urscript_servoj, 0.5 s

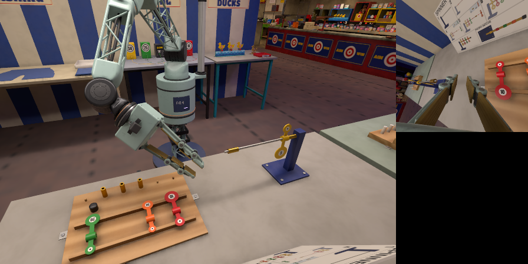R joints 29 56 81 69 60 -63, 997 -223 133, 49 65 -58, 1 -67 -74, 30. Torso joints 143. Camera 1449 -385 547, -80 31 -52, 36 93 1
servoj([0.5043, 0.9718, 1.4184, 1.1981, 1.0441, -1.0928])
rq_move(211)
set_torso([0.143])

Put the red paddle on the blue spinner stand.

servoj([0.3929, 0.8498, 1.5681, 1.0475, 0.4207, -1.2400])
